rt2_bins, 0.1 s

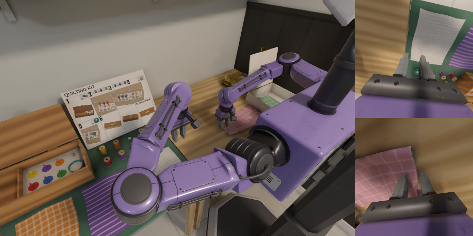R 407 -48 14, -1 -6 -100, 16 98 -7, 32. L 347 288 179, 0 0 -100, -1 100 0, 29. Base. Camera -65 541 717, 64 -38 -67, -53 -85 -2

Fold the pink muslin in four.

0 128 126 128 128 128 128 183 128 128 128 128 128 128 178 128 128 128
